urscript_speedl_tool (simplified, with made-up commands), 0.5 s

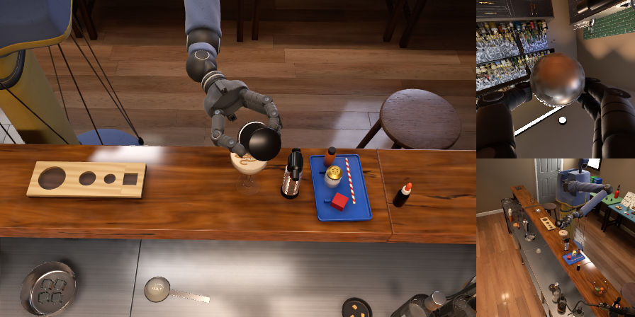R 41 762 548, 49 -8 -87, 84 -23 49, 61, tips 0 -42 176, 15 41 178, -15 41 178. Base. Camera 1308, 0 84 54, 100 0 0

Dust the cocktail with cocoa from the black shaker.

speedl(in_tool([-0.035, 0.010, 0.005, 0.00, 0.00, 0.00]), a=5)
rq_move(178)
set_thumb([0.000, 0.000, 0.000])
set_index([0.000, 0.000, 0.000])
set_middle([0.000, 0.000, 0.000])
set_base([0.000, 0.000, 0.000])
